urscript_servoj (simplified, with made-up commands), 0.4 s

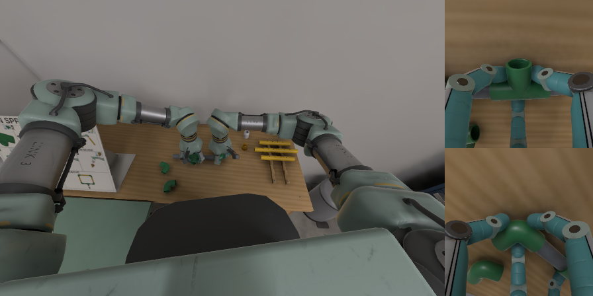R joints 70 19 -88 95 -145 104 127, 485 -45 17, 5 0 -100, -11 99 -1, 26, tips 0 -21 146, 17 9 146, -20 11 146. L joints 93 16 -122 92 -108 71 164, 494 76 16, -1 2 -100, -32 95 3, 30, tips 0 22 145, 17 -11 145, -22 -14 145. Torso joints 374. Base. Head -7 53. Camera 100 -9 600, 60 -7 -80, -12 -99 0
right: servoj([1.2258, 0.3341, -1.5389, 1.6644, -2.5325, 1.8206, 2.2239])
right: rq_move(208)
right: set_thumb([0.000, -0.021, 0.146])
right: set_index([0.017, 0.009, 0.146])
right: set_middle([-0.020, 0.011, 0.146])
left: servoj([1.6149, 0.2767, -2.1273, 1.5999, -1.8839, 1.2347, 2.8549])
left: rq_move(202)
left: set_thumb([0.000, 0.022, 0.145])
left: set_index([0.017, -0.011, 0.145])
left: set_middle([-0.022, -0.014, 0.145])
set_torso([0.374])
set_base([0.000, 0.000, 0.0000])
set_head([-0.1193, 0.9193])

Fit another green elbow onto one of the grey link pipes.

right: servoj([1.2231, 0.3352, -1.5382, 1.6643, -2.5337, 1.8180, 2.2256])
right: rq_move(193)
right: set_thumb([0.000, -0.026, 0.147])
right: set_index([0.021, 0.012, 0.146])
right: set_middle([-0.024, 0.013, 0.147])
left: servoj([1.6114, 0.2734, -2.1260, 1.5968, -1.8827, 1.2326, 2.8547])
left: rq_move(229)
left: set_thumb([0.001, -0.003, 0.132])
left: set_index([-0.024, 0.004, 0.114])
left: set_middle([0.022, 0.007, 0.108])
set_base([0.000, 0.000, -0.0001])
set_head([-0.1208, 0.9193])
